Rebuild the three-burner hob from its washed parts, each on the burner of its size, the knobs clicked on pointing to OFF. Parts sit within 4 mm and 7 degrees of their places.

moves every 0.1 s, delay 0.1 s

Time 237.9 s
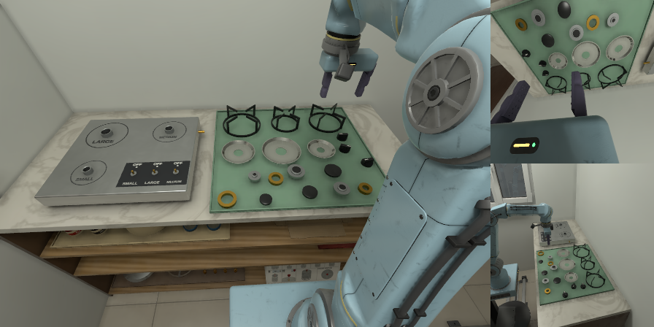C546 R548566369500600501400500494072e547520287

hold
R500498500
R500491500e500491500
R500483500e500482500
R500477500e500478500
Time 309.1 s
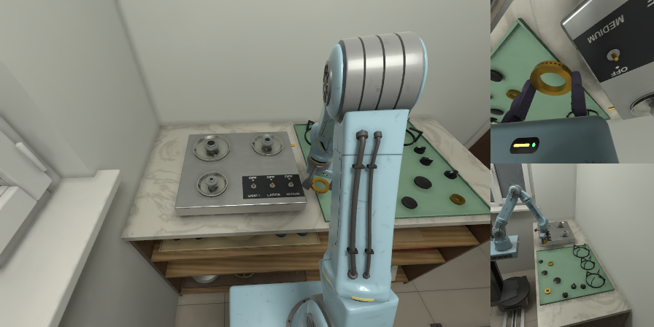C546 R555646368500600500405500530058e540533319

R455484522500488500500e478502498
R454485522500487500500e478504500
R454486522500487500500
R454487523500487500500
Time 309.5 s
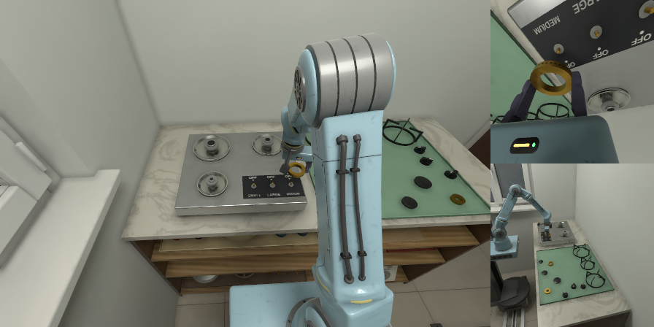C546 R535639378500600500401500511058e531533317

R454489523500487500500
R454490522500487500500
R454490522500487501500
R453490523500487501500
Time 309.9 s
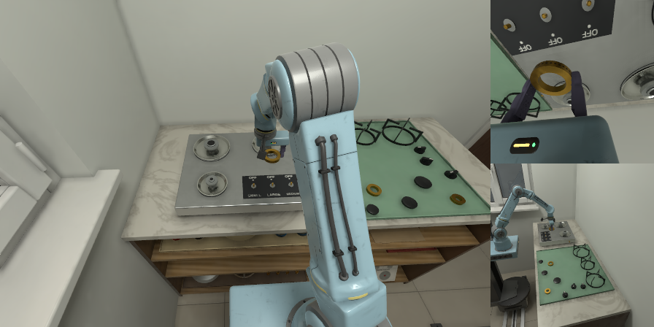C546 R514634388501600500400501491058e523537320

R453492523500487500500
R452492523501487500500
R454493523501487500500
R454493522500487500500
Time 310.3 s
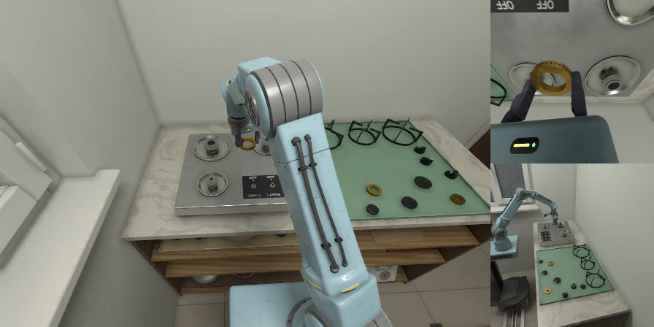C546 R493630398500600500404500472058e515544326

R453495523500487500500
R453495523500488501500
R455497522500489501500
R459498520501490500500
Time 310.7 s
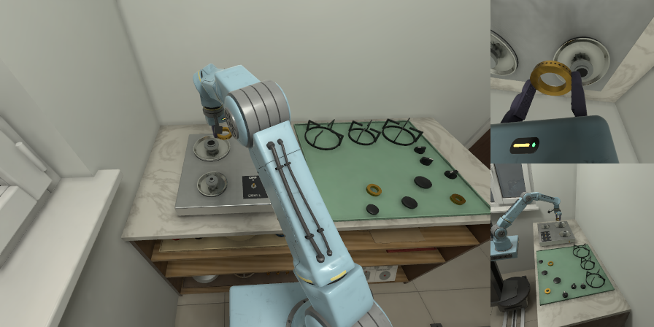C546 R473627408500600500411500454058e506556334

R469501515501493500500
R478502510500496501500
R489502506
hold
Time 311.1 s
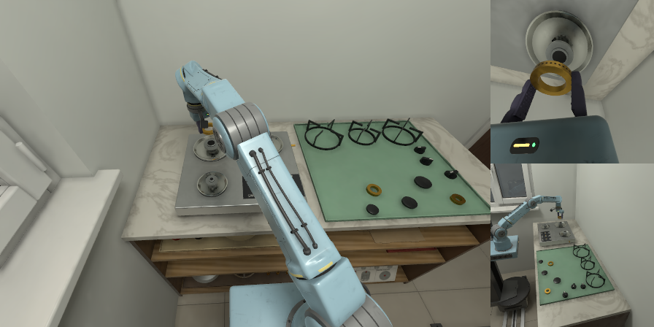C546 R460628414500600500416500446058e499573342

hold
hold
R500507500
R501516500
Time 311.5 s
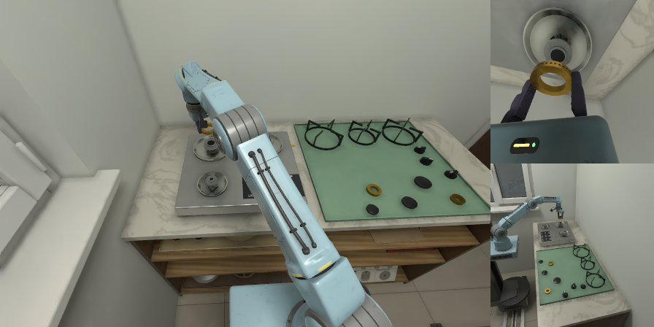C546 R460629414500600500416500446058e499573342

R501523500
R501526500
R500526500
R501524500
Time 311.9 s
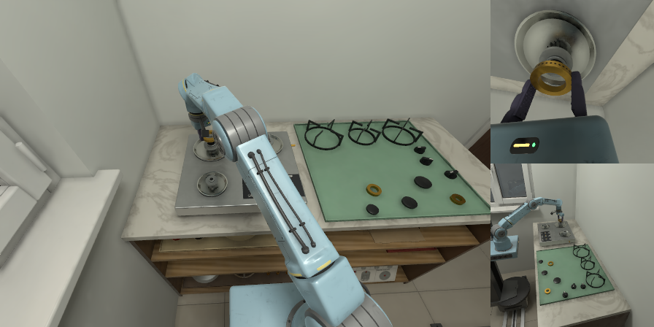C546 R460639414500600500416499446058e498574343

R500517500
R500510500
R500505499
hold
